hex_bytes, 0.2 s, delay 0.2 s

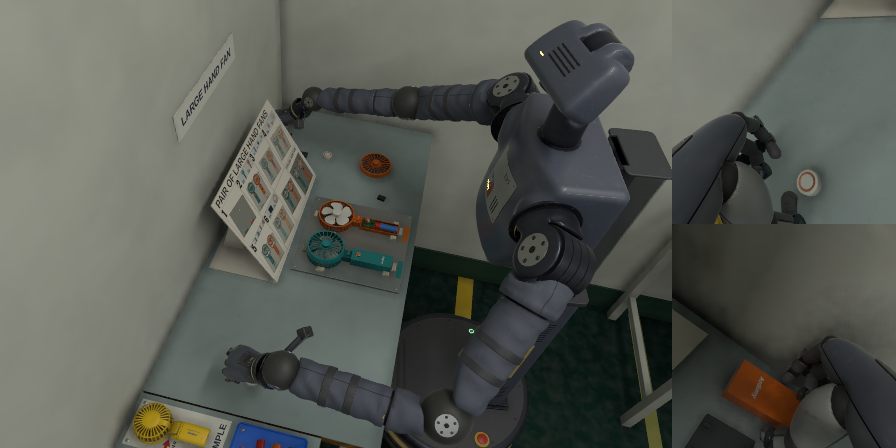R -133 1150 1316, -8 100 1, -98 -9 20, 30, tips 15 16 125, 15 78 125, 6 44 74, -10 40 66, -21 40 59. L -131 1123 493, -3 100 2, 82 3 -57, 23, tips 17 -20 106, 16 -73 108, 6 -44 74, -10 -40 66, -22 -39 60. Base. Camera 1169, 4 76 64, 100 -6 0

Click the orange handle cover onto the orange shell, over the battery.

8017FF80B800800800C9D80181B8008017E3800800800800800800800800800800800800800800800800C20800800800800800800800800800800800800800800800800800800
